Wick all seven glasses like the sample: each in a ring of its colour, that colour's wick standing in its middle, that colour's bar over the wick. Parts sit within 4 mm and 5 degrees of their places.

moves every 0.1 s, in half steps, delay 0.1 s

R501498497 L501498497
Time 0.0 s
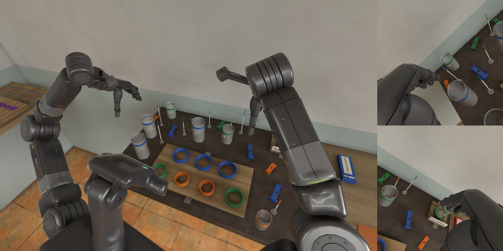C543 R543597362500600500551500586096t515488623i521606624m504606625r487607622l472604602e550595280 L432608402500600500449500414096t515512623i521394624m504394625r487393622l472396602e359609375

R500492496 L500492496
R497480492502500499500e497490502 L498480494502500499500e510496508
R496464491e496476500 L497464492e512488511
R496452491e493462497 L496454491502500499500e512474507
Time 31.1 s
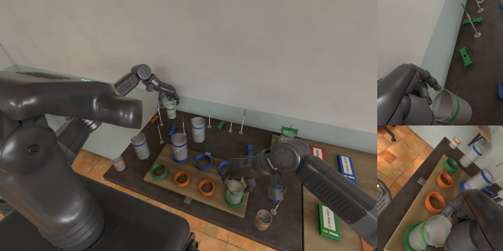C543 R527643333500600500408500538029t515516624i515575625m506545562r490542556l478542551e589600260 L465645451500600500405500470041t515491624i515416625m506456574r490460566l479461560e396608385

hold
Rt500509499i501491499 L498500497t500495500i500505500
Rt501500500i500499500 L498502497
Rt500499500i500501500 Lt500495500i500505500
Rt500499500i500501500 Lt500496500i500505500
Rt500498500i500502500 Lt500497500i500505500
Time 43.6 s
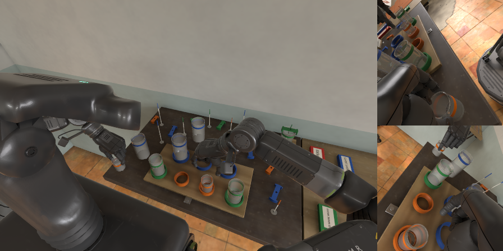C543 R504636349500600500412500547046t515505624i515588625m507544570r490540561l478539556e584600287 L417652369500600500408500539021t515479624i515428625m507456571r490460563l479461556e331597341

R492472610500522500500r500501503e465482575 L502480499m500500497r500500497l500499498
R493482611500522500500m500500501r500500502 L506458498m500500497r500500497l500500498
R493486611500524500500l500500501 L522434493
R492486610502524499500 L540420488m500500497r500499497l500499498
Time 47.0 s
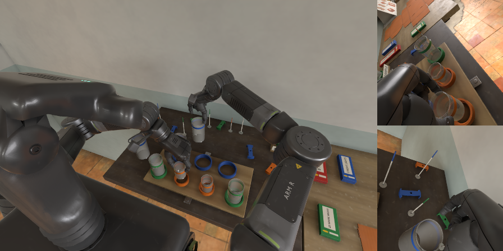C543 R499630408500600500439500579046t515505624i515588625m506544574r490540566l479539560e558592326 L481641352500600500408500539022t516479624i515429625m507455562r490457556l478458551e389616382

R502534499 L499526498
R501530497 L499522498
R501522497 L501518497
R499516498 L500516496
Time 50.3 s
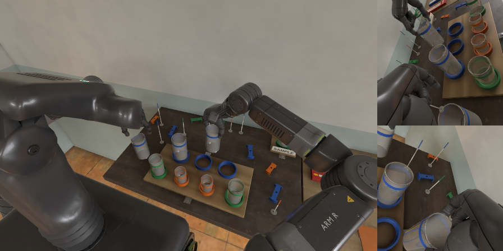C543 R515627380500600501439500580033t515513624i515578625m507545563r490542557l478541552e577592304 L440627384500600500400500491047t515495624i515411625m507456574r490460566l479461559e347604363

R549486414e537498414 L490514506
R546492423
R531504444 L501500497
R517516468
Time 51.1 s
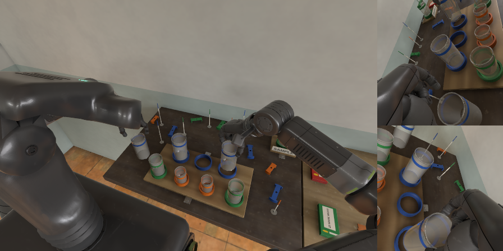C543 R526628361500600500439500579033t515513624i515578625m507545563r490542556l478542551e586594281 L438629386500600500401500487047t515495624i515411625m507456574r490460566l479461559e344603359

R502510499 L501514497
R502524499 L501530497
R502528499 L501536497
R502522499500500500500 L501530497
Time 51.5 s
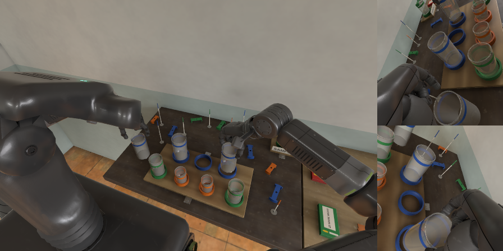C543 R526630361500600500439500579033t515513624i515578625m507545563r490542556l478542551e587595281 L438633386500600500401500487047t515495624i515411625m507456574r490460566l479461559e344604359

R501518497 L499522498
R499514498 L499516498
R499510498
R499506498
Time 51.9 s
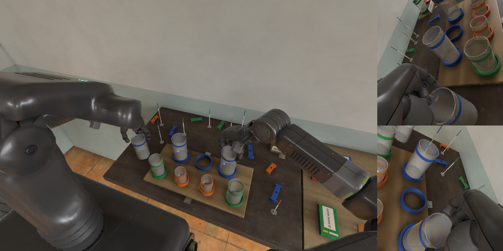C543 R526635361500600500439500579033t515513624i515578625m507545563r490542556l478542551e587597280 L438638386500600500401500487047t515495624i515411625m507456574r490460566l479461559e343605358

hold
hold
Rt501514498i501486498 Lt500497500i500504500
Rt500505500i500495500 L500500500t500495500i500506500
Rt500499500i500501500 Lt500495500i500506500
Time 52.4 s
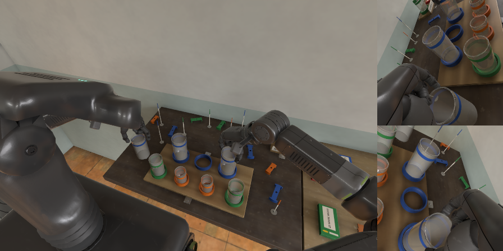C543 R526636361500600500439500579034t515513624i515578625m507545563r490542556l478542551e587597280 L438638386500600500401500487044t515494624i515414625m507456574r490460566l479461559e343605358

Rt500499500i500501500 Lt500495500i500506500
Rt500499500i500502500 Lt500496500i500506500
R501496497t500498500i500502500 L501498497t500496500i500505500
R501482497t500495500i500506500m500500502r500499501l500499501 Lt500497500i500503500
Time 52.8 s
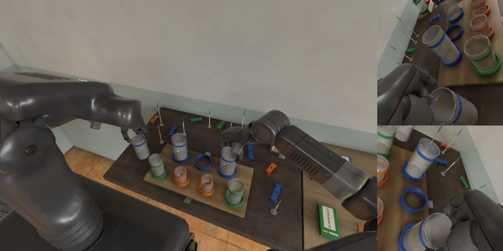C543 R526636361500600500439500579037t515511624i515581625m507545563r490542556l478542551e587597280 L438639386500600500401500487037t515489624i515420625m507456574r490460566l479461559e343605358

R500462500t500494500i500506500m500499506r500497503l500499504 Lt500491499i501509499m500500498r500500498l500499499
R500438504500502500500t500496500r500499506l500499503 Lt501484498i502516498m500500497r500500497l501500497
R503424512501504502500m500500506r500499505l501498503 Lt501483498i502517497m500500497l501500497
R508434535503504501500m500500506l501498503e493472526 Lt501482498i502519497m500500497r500500497l501500497
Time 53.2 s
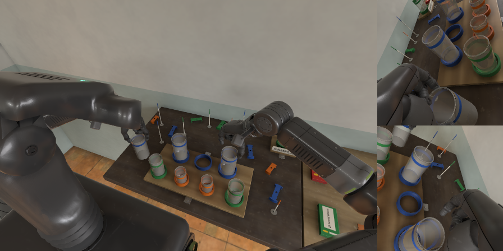C543 R526627362500600500440500580045t515506624i515587626m507544568r490540561l478540555e586595281 L438639386500600500401500487034t515488624i515421625m507456572r490460564l479461557e343605358

R513454561503506501500r500500502l501499503e487474542 L501494497m500500497r500500497
R519484581501506502500r500500502 L502478499m500500497r500500497l500500498
R522504593504508502500t500501500r500500502l500500502 L504456500t501481498m500500497r500500497l500500498
R523522595503508501500r500500502 L512430497
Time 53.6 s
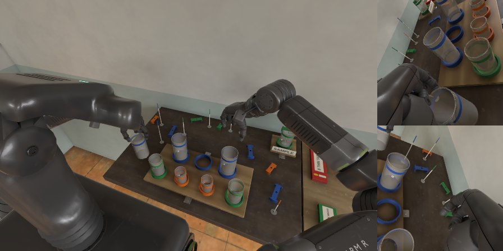C543 R529619376499600501443498582045t515505624i515587625m507544574r490540564l479539558e584590290 L438636386500600500401500487034t515488624i515421625m507456568r491460560l479461554e343605358

R522526593503508501500 L526408493m500500497r500499497l500499498
R522530593504508502500r500500501 L543400489e550478551
R522530593506508501500 L559406484
R521530591504508500500 L572418479m500499498r499499499l500499499
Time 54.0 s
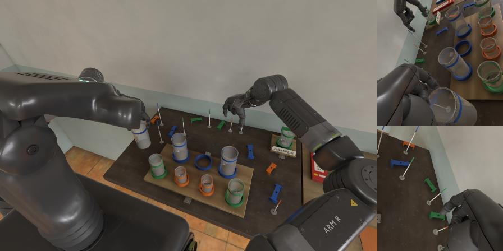C543 R533625396497600503448496585045t515506624i515587625m507544574r490540566l478538559e578593303 L444618385500600500401500487034t515488624i515421625m507456565r491459557l479460552e350602366

R521528591504506500500e455508560 L580428477
R521530584506506501500 L587436477
R518530572506506501500 L594444475t502482497r500498499l500499500
R511532547503506501500 L600450474
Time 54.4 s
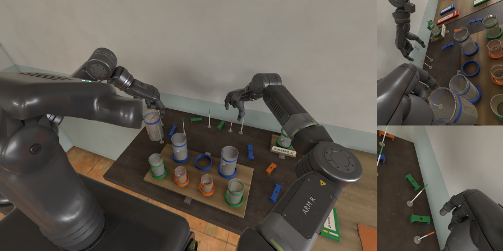C543 R538631414497600505452494588045t515506624i515587625m507544574r490540566l478538559e569595315 L461604381499600500401499487035t515488624i515421625m507455563r490458556l478459551e368596378

R506528525 L601458473
R503516508 L603472472
L603490472e594474513
R501498497 L600518474
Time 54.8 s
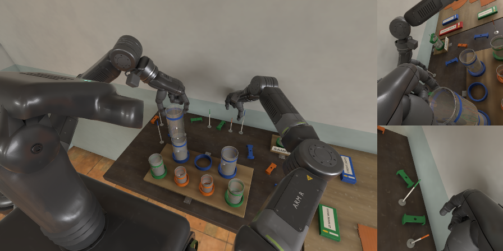C543 R539636420496600505454494588045t515506624i515587625m507544574r490540566l478538559e564598320 L480597376499600500401499487035t516488624i515421625m507455563r490457556l478458551e391589385

L589544479
L567574483
L546590490
L525596491
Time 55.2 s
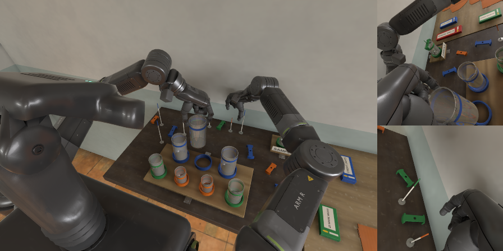C543 R539637420497600506454493588045t515506624i515587625m507544574r490540566l478538559e564598320 L500608371499600500401499487035t516488624i515421625m507455563r490457556l478458551e406590386

L513590494
L504572495
L501550497
L501524497
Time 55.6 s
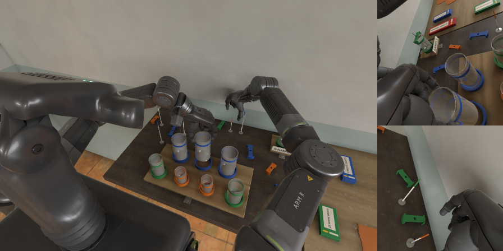C543 R539637420497600506454493588045t515506624i515587625m507544574r490540566l478538559e564598320 L503626371499600500401499487035t516488624i515421625m507455563r490457556l478458551e407601386

hold
hold
L497496499t500482498
hold
hold
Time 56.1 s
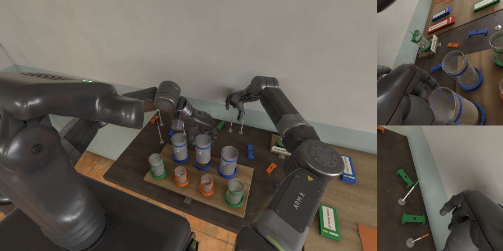C543 R539636420497600506454493588045t515506624i515587625m507544574r490540566l478538559e564598320 L503628371500600500401500487035t516488624i515421625m507455563r490457556l478458551e407603386

R496498498 L497496499
Le496494500
L497496499
hold
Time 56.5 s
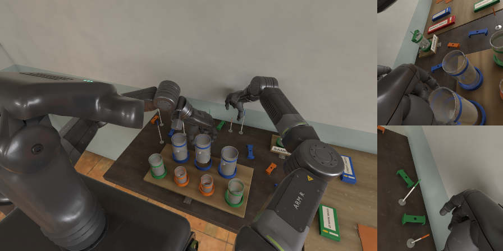C543 R539637420497600506454493588045t515506624i515587625m507544574r490540566l478538559e564598320 L503628371500600500401500487035t516488624i515421625m507455563r490457556l478458551e406603386

hold
hold
R497502499t500505500i500495500 L500510500
R497508499502502499500t500510500i500489500 L502522499
R497514499t500511500i500489500 L502528499
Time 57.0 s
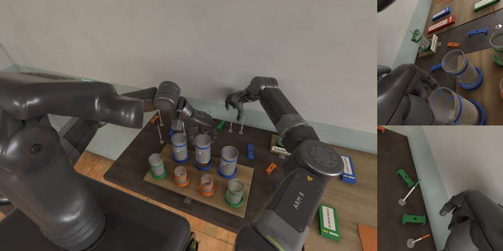C543 R539637420497600506454493588040t515509624i515584626m507544574r490540566l478538559e564598320 L503629371499600500401499487035t516488624i515421625m507455563r490457556l478458551e406603386

R499514498t500510500i500488500 L499524498
R499512498t500509500i500488500 L499518498
R499510498t500509500i500487500 L499512498
R499510498t500510500i500494500 L499508498
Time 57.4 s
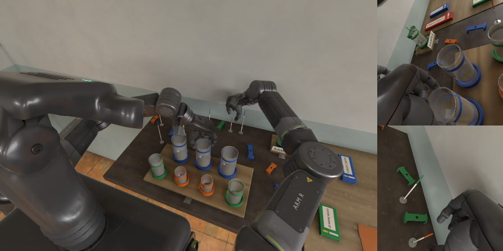C543 R539640420497600506455493589020t515521625i515568626m507544574r490540566l478538559e564600320 L503634371500600500401500487035t516488624i515421625m507455563r490457556l478458551e406606385

R498510497t500502500i500497500 L499506498
R498506497t501505499i501492498r500500499l500501500
R499506498t500502500i500497500r500500501l500501501
R499506498t500504500r500500501
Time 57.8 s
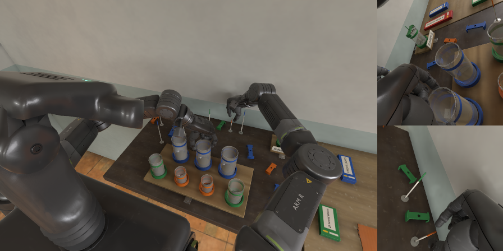C543 R539643420497600506455493589008t515528624i516560625m507544574r490540565l478539559e564601320 L504636371500600500401500487035t516488624i515421625m507455563r490457556l478458551e405607385

R499504498t500502500i500499500l501500500
R499502498t501509497i502492497m500500498r500501498l501500498
Rt500502500i500501500m500500501r500501500l501500500
hold
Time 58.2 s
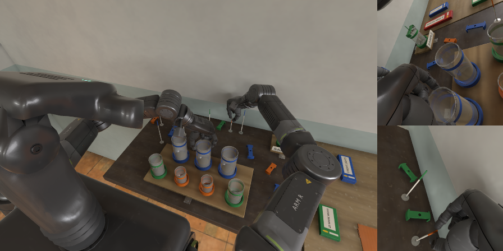C543 R539644420497600506455493589000t515535623i517556624m507544573r490540565l479539559e564602320 L504636371500600500401500487035t516488624i515421625m507455563r490457556l478458551e405607385

Rr500500501l500500501
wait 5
L498500497
hold
hold
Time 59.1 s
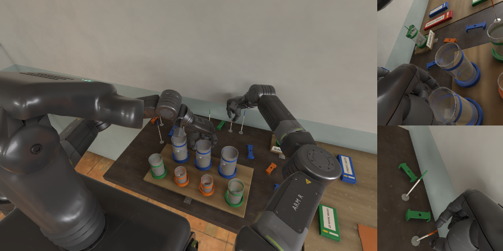C543 R539644420497600506455493589005t515532624i516561625m507544575r490541566l479539560e564602320 L504636371500600500401500487035t516488624i515421625m507455563r490457556l478458551e405607385

hold
R496500498t500505500i500495500 Lt500491499i501509499
L499502498t501500500i500501500
Rt500505500i501494500 Lt500501500i500499500
Rt500505500i501494500 Lt500502500i500499500
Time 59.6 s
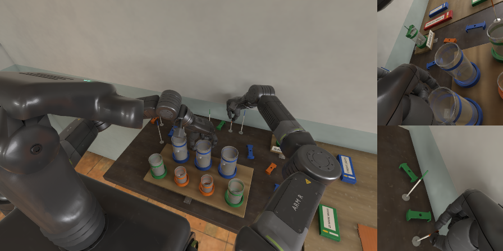C543 R538644420497600506455493589000t515537624i516557626m507544575r490541566l479539560e564602320 L504636371500600500401500487036t516489624i515420625m507455563r490457556l478458551e405607385

Rt500504500i501495500 Lt500502500i500498500
Rt500502500 L499494498t500502500i500498500
Rt500501499m500500499r500500499l500500499 L497476499500498500500t500505500i500493500m500501504r500502504l501502502
Ri500498499m500500498 L495454503500494500500t500504500i500494500m500501506r500501503l500501503
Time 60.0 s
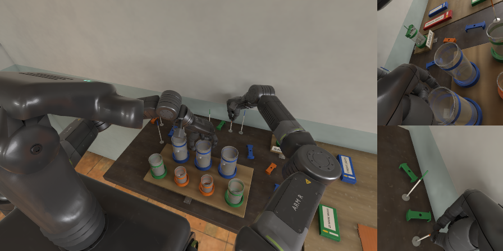C543 R538644420497600506455493589000t515538625i517553626m507544575r490541566l479539560e564602320 L503636371499600500401499487040t515491624i515417625m507455563r490457556l478458551e405607385

Rr500500498 L485436517499488498500m500500506r500502506l500502506
R498494497l500500499 L469432537499480498500m500500506r500500504
R498476497500498500500 L447448558497474499500m500501505r500500504l500500503
R495452496500496500500 L433468574497474499500r500500502l501500502e438482497
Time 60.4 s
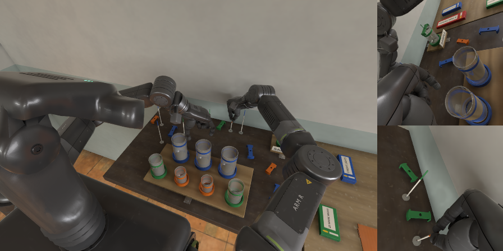C543 R539644420497600506454493589000t515536625i517551625m507544573r490540564l479539558e564602320 L499623376500600499403500477046t515495624i515412625m507456571r490459562l478461557e403601386

R486424485500492500500 L427486583497474499500t500499500m500500502r500500502e429492493
R473408470500488500500 L428496584499474498500
R461410451500484500500e519458481 L427502583498472501500r500501501l500500501
R450420437500484500500e523462476 L427500583498472501500r500501501
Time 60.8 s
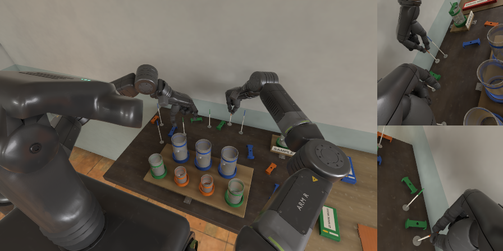C543 R535628416496600506449493585000t515536625i517550625m507544573r490540564l479539558e565596319 L485621394501600497409500458045t515494624i515412625m507456574r490459565l479461559e389600385

R441434426500484500500e525470469 L428500584499472498500r500501501
R435446421500484500500e524478470 L428502584499474498500
R431456416498484501500e522482471 L428506584499474498500
R429464415498486501500e519486474 L427510583499472498500
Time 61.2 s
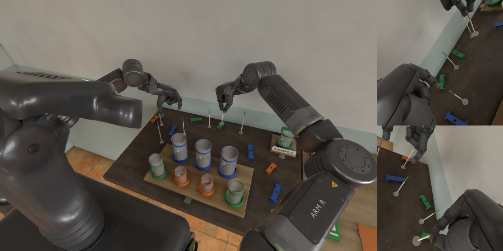C543 R524617403496600507440493580000t515536625i517550625m507544573r490540564l479539558e571590312 L472622409503600496418500443045t515494624i515412625m507456574r490460566l478461559e378600382

R428468413498486501500e513484480 L429516582500472500500
R428470413498484501500e511484481 L431522580500472500500
R429472412498484501500 L434536576499474498500
R428474413498484501500 L438546573499474498500
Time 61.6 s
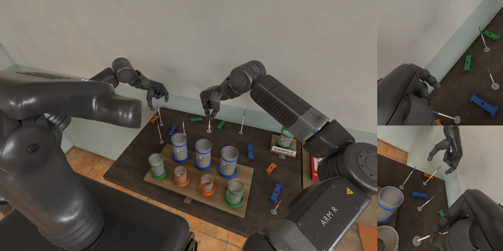C543 R507609383496600506431493572000t515536625i517550625m507544573r490540564l479539558e574586307 L455626429504600495432500426045t515494624i515412625m507456574r490460566l478461559e371601379

R428478413498484501500 L444560565499472498500
R428484411500484500500 L452574555500472500500
R429502412500484500500e501488497 L466584539502474499500
R432520417499484503500 L479584526502478499500
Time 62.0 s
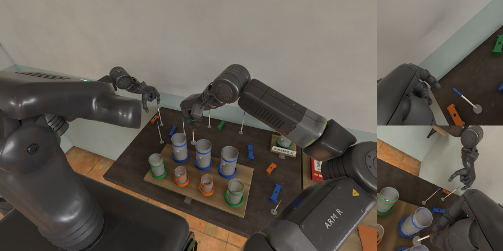C543 R494606367495600505424493565000t515536625i517550625m507544573r490540564l479539558e575583306 L445638441506600495446499416045t515494624i515412625m507456574r490460566l478461559e367606377

R447546432498486501500 L490568511501482497500
R461566451498488501500 L497548502500486500500
R479564471498490501500 L502524499
R491548487499492503500 L503506498500498500500
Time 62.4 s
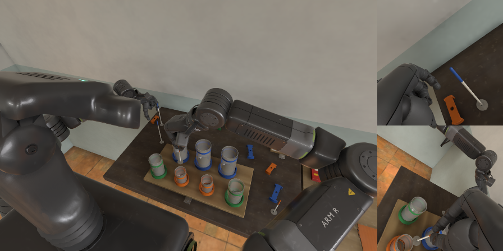C543 R481617353495600504417493556000t515536625i517550625m507544573r490540564l479539558e574585307 L441654445508600496459500409045t515494624i515412625m507456574r490460566l478461559e366612375

R500526496
R502510496500498500500
hold
R501496497
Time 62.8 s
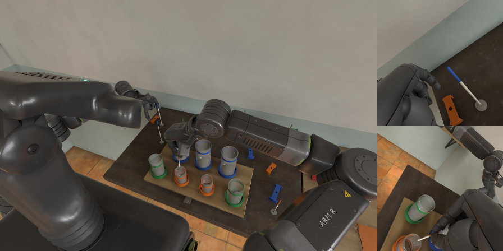C543 R481622352494600504416493554000t515536625i517550625m507544573r490540564l479539558e575590307 L442654445508600496459500409045t515494624i515412625m507456574r490460566l478461559e366612375

hold
hold
R503498498
L503496498
R503498498
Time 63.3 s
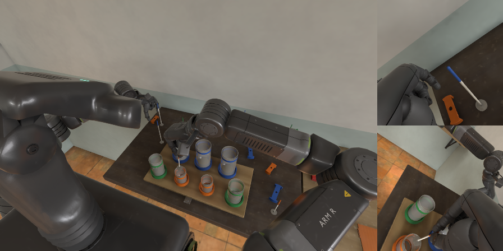C543 R481621352494600503416493554000t515536625i517550625m507544573r490540564l479539558e575590307 L442654445508600496459500409045t515494624i515412625m507456574r490460566l478461559e366612375

hold
hold
hold
R497510499498500497500 L498508497500502500500
R496526500494500494500 L498520497502504499500e496502498
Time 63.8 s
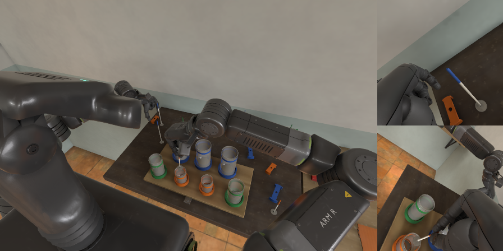C543 R481621352494600503416493554000t515536625i517550625m507544573r490540564l479539558e575590307 L442654445508600496459500409045t515494624i515412625m507456574r490460566l478461559e367612375

R497560499494500494500e495520510 L499526498
R499586498e501538502 L501522497
R500572496e503536498 L502516496
R502540496 L502508496
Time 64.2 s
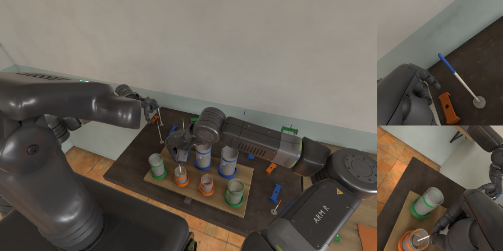C543 R481633353497600500416498554000t515536625i517550625m507544573r490540564l479539558e574594308 L441659445508600496457500410045t515494624i515412625m507456574r490460566l478461559e366613375

R502516496 L501504497
R501506497
R499502498
R499504498
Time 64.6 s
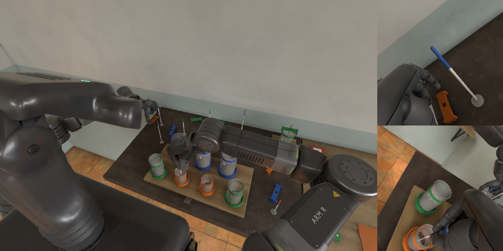C543 R481639352497600500416497554000t515536625i517550625m507544573r490540564l479539558e574597308 L442661445508600497457500410045t515494624i515412625m507456574r490460566l478461559e366614374

hold
hold
hold
Rt501502499 Lt500495500i500506500
Rt500501500i500501500 L501498497
